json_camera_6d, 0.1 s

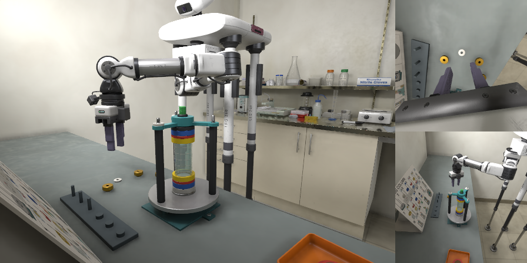R -248 40 696, 0 98 21, 22 -20 96, 40. Base. Camera 302, 0 -98 -20
{"arm": {"position": [-0.248, 0.040, 0.696], "rotation": [-0.976, -0.049, 0.213, 0.219, -0.200, 0.955], "gripper": 0.040}, "base": [0.000, 0.000, 0.000]}

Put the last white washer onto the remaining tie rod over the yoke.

{"arm": {"position": [-0.252, 0.094, 0.711], "rotation": [-0.978, -0.047, 0.205, 0.210, -0.200, 0.957], "gripper": 0.040}, "base": [0.000, 0.000, 0.000]}
